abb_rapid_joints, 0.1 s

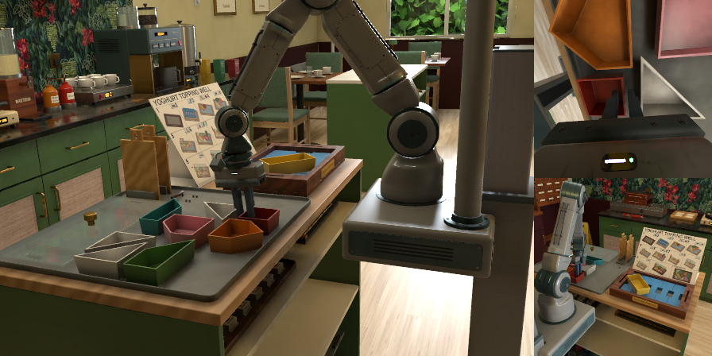R joints -7 29 21 122 -13 37 -55, 419 170 39, -11 -1 -99, 99 2 -11, 16. Torso joints 536. Base. Camera -136 1302 493, 38 -88 -28, -92 -39 -4
MoveAbsJ [-6.7,29.3,20.7,122.2,-12.9,36.5,-54.8], vmax, fine, tool0;
g_MoveTo 16.0;
Set_torso [536.4];
Set_base [0.0,0.0,0.0];

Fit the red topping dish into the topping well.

g_MoveTo 0.0;
